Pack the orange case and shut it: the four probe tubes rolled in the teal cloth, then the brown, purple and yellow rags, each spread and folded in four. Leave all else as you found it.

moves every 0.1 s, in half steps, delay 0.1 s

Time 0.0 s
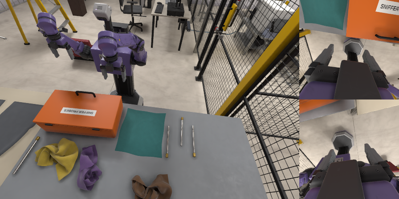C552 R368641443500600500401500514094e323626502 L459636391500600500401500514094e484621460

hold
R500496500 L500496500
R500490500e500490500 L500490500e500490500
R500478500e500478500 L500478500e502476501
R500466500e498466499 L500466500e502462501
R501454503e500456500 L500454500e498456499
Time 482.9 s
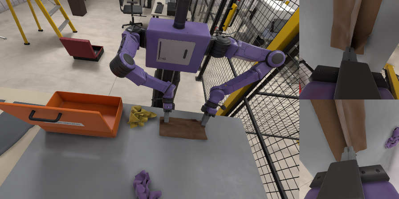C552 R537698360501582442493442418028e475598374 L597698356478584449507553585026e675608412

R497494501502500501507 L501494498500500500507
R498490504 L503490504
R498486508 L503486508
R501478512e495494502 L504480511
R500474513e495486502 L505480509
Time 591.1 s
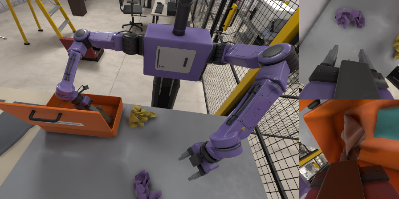C552 R429682363553585496416553507007e409609444 L545652281465593486463500593066e613567348

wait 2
R503494499
R505486498
R512470499501500503500
R516456499501500507500
R522438500500500509500
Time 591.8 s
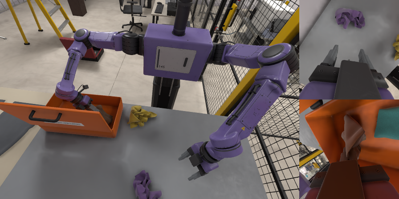C552 R430680363553585496415553507007e410609445 L545652281465593486463500593066e613567348

R530426499502500510500
R531420500501500512500
R534418499503500512500
R537420498503500512500
R542420496502498514500
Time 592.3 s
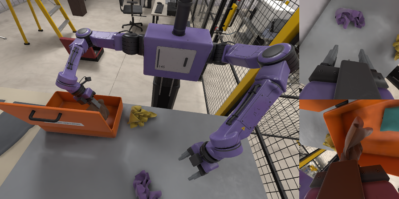C552 R436664362545589496411545508007e411609448 L545652281465593486463500593066e613567348

R546424496502498514500
R551428496501500516500
R555430496501500516500
R558434495501500516500
R565446494502500514500
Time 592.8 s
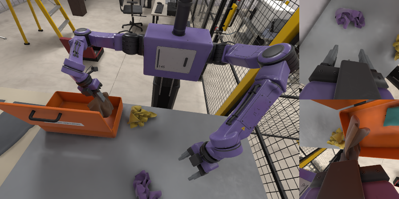C552 R448645361532595497406532508007e409605442 L545652281465593486463500593066e613567348

R575462492503500512500
R584480492502498510500
R588494492501498507500
R589506490500500504500
R587514491
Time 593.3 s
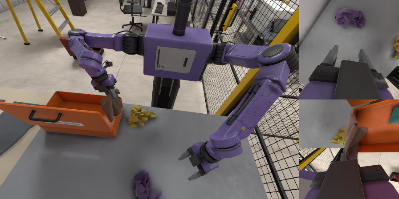C552 R466639359523597499403523508007e407600427 L545652281465593486463500593066e613567348

R577534493499500497500
R560554496498500490500
R528570498498500481500
R493574501497500474500
R458566504496500471500
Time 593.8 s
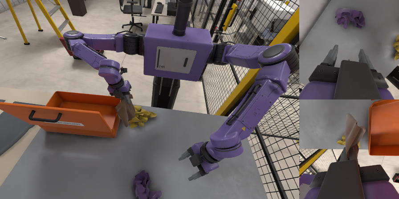C552 R479649358529596499405529508007e407601423 L546652281465593486463500593066e613567348

R437554507495502473500
R427546509497502474500
R423542507498500477500
R423542507499500479500
R426542506499500484500
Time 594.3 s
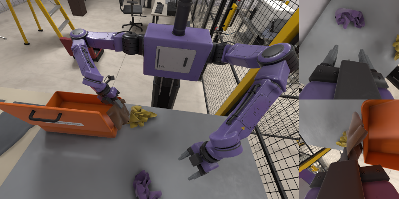C552 R466660359547588496412547507007e408605438 L545652281465593486463500593066e613567348

R435540506500500487500
R446534505500500491500
R463522502498500495500
R477514502499500497500
hold
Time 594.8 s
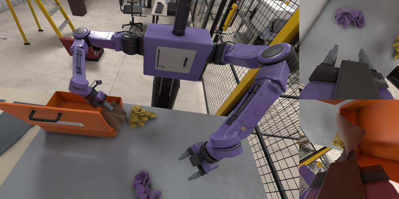C552 R452669361556583496417556507007e409607445 L545652281465593486463500593066e613567348

R496502500
hold
hold
hold
hold
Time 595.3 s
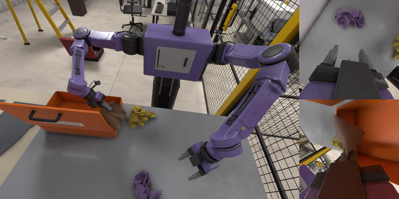C552 R451669361556583496417556507007e409607444 L545652281465593486463500593066e613567348

hold
R497502501
R496506500
R490514502
R486522502
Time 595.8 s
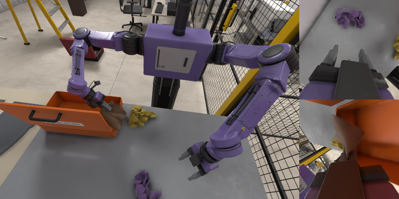C552 R450670361556583496418556507007e409607444 L545652281465593486463500593066e613567348

R477530502
R471536504
R469540505
R467542504
R465542503499500502500
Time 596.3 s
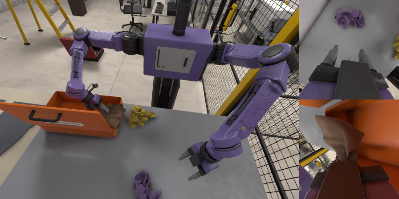C552 R446676361556583496418556507007e409607444 L545652281465593486463500593066e613567348

R466542501
R467540504
R467540504499502502500
R465538503
R463538502500500504500
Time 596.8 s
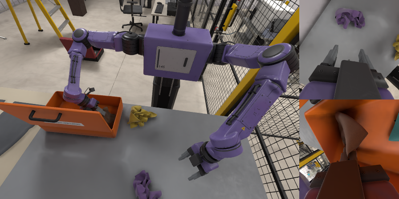C552 R437687362556583495417556507007e409607441 L545652281465593486463500593066e613567348

R463538502
R462536504
R466530501501500503500
R472524502
R479516501
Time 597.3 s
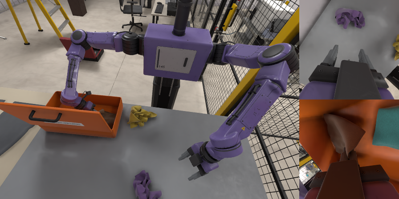C552 R429695362554584496416554507007e408607437 L545652281465593486463500593066e613567348

R488510503499500502500
hold
R497502501
hold
hold
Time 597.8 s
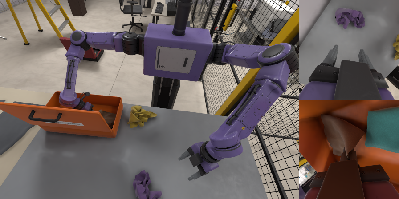C552 R427697363553585496416553507007e408607436 L545652281465593486463500593066e613567348

hold
R500500500500500500510
R500500500500500500508
hold
hold
hold
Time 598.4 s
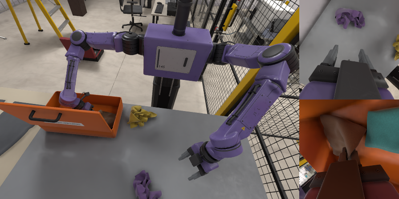C552 R427697363553585496416553507015e408607436 L545652281465593486463500593066e613567348

R502498501
hold
hold
R500500500
hold
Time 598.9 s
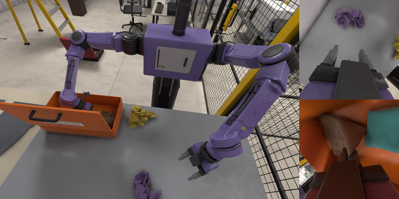C552 R427697363553585496416553507015e408607437 L545652281465593486463500593066e613567348

hold
hold
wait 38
R500500500500500500507
hold
hold
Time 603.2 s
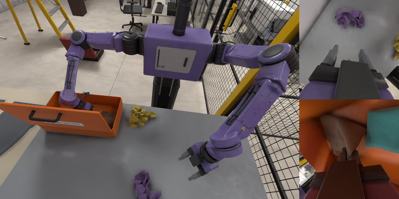C552 R427697363553585496416553507022e408607436 L545652281465593486463500593066e613567348

hold
R500498500
R496496500
R490490502
R483482503
